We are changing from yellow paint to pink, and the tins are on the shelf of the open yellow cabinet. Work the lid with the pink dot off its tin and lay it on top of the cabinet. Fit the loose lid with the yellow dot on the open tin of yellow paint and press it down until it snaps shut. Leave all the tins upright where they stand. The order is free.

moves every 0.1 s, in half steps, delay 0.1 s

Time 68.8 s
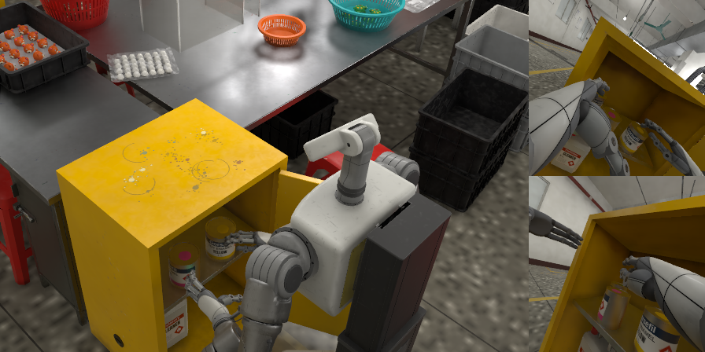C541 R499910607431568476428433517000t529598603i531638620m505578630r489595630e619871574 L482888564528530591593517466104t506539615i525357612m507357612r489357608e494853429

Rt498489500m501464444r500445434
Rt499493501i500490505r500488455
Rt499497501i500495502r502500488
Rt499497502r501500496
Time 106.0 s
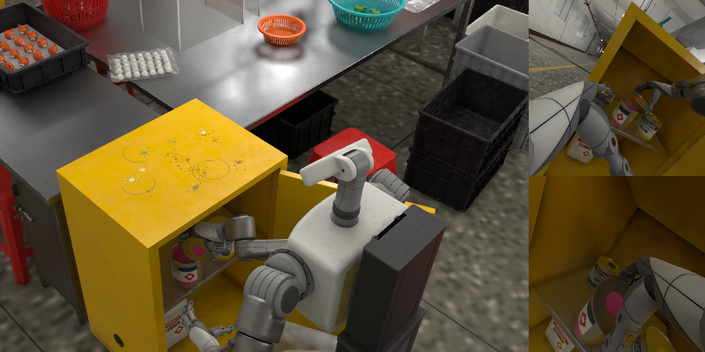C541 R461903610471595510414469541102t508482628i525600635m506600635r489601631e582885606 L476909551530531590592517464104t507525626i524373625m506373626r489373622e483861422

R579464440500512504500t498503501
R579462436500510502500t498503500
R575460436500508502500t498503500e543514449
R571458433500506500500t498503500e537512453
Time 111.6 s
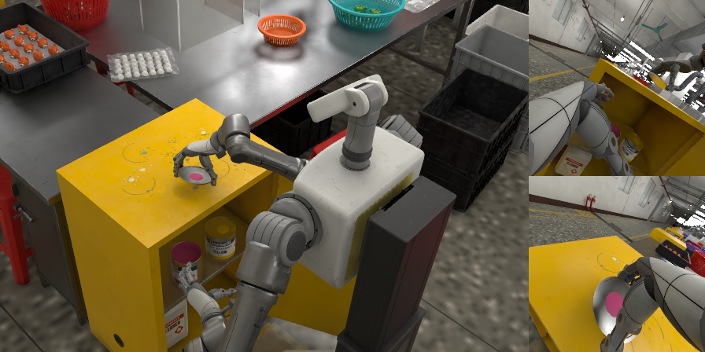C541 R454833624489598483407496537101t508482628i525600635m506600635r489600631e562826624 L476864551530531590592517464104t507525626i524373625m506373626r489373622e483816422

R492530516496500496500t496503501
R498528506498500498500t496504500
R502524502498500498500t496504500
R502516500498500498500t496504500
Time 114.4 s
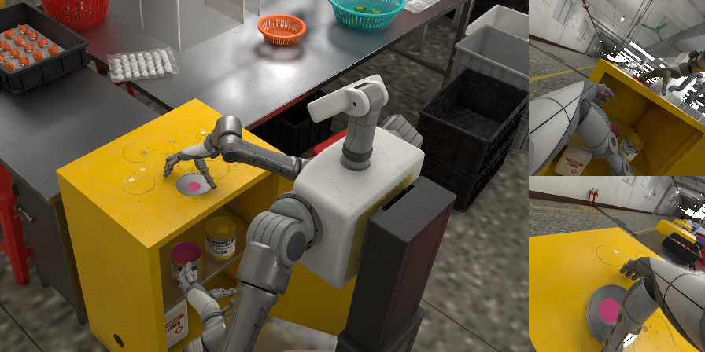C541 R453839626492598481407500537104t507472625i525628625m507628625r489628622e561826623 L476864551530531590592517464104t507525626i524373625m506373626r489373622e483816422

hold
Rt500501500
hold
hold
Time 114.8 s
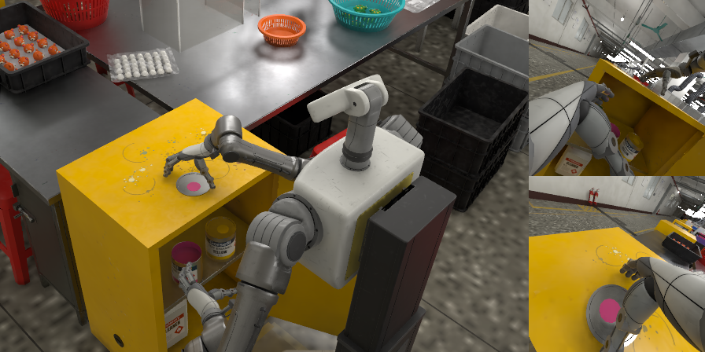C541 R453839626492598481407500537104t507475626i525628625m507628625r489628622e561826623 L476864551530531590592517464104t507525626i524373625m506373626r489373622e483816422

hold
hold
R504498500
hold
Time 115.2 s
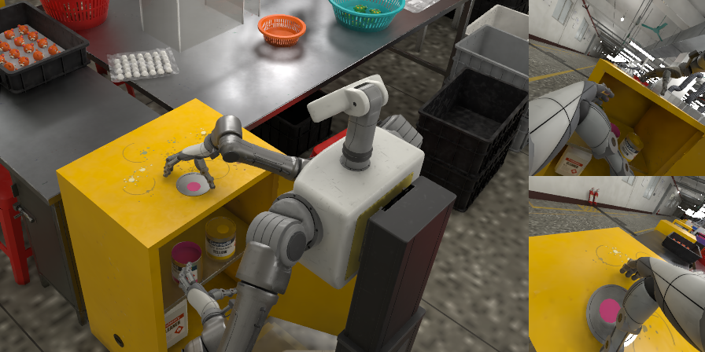C541 R453839626492598481407500537104t507475626i525628625m507628625r489628622e561826623 L476864551530531590592517464104t507525626i524373625m506373626r489373622e483816422

hold
hold
R504476500504502504500
R506454498508506508500
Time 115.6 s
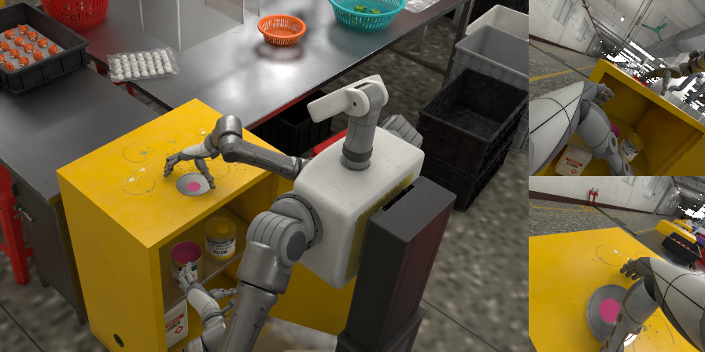C541 R453838626491598482407499537104t507475626i525628625m507628625r489628622e561826623 L476864551530531590592517464104t507525626i524373625m506373626r489373622e483816422

R510440492512508512500
R514436486514510514500
R522436478516514518500
R531438473518518518500
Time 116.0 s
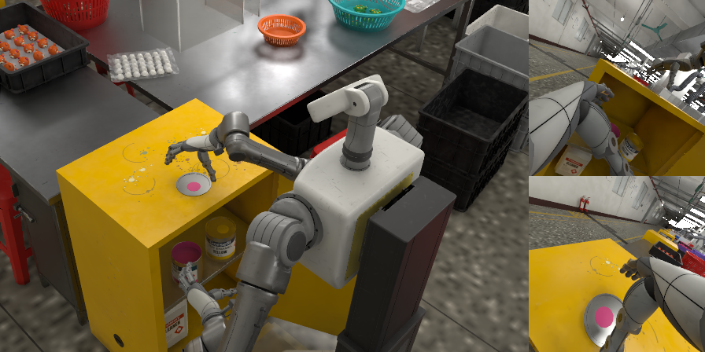C541 R455825624480598492411485544104t507475626i525628625m507628625r489628622e562828622 L476864551530530590592517464104t507525626i524373625m506373626r489373622e483816422

R533440469518518518500
R533444469518516518500e504512484
R525456475514514514500e502508488
R518470482510510508500
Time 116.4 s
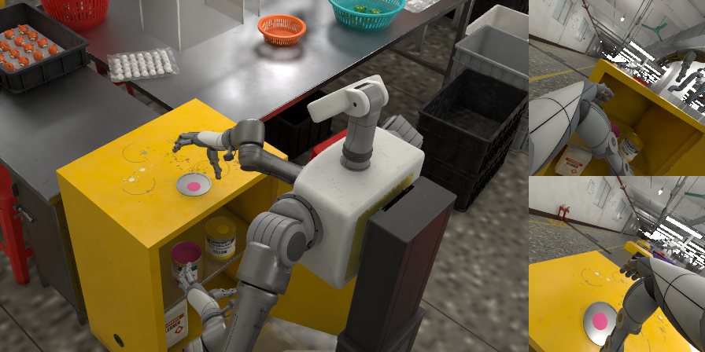C541 R461814618467594507420468551104t507475626i525628625m507628625r489628622e563831618 L476864551530530590592517464104t507525626i524373625m506373626r489373622e483816421

R510484490506504504500
hold
R502498500500500500500
hold
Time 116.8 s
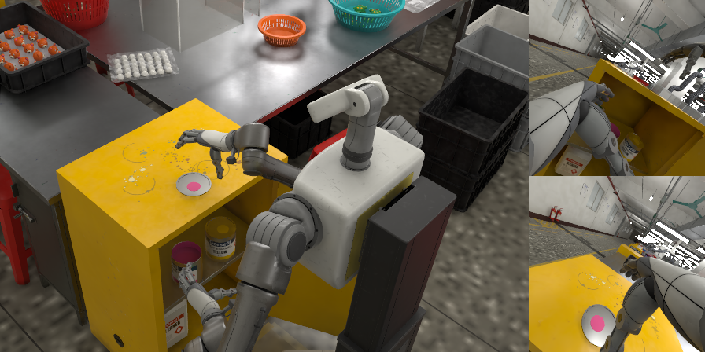C541 R462812617466593510422466552104t507475626i525628625m507628625r489628622e563831617 L476864551530531590592517464104t507525626i524373625m506373626r489373622e483816422

hold
hold
hold
hold
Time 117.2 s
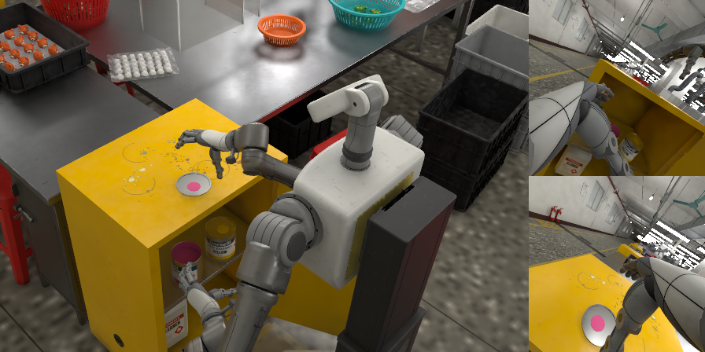C541 R462812617466593510422466552104t507475626i525628625m507628625r489628622e563831617 L476864551530531590592517464104t507525626i524373625m506373626r489373622e483816422

hold
hold
hold
hold
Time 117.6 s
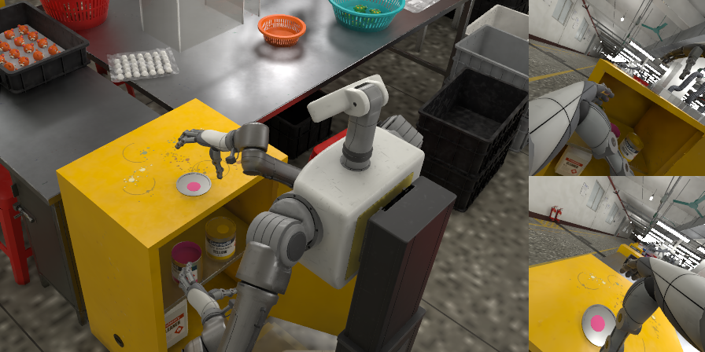C541 R462812617466593510422466552104t507475626i525628625m507628625r489628622e563831617 L476864551530531590592517464104t507525626i524373625m506373626r489373622e483816422

hold
hold
hold
hold
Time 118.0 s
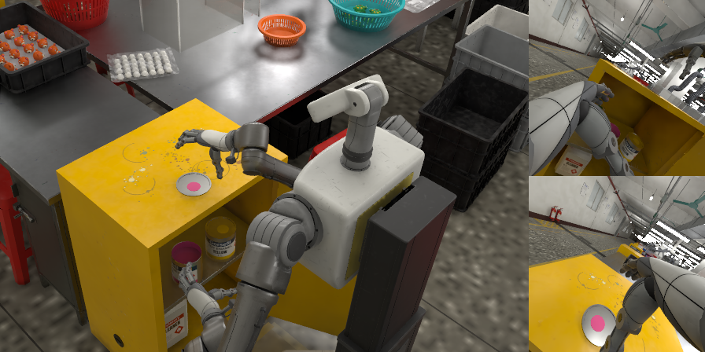C541 R462812617466593510422466552104t507475626i525628625m507628625r489628622e563831617 L476864551530531590592517464104t507525626i524373625m506373626r489373622e483816422

done
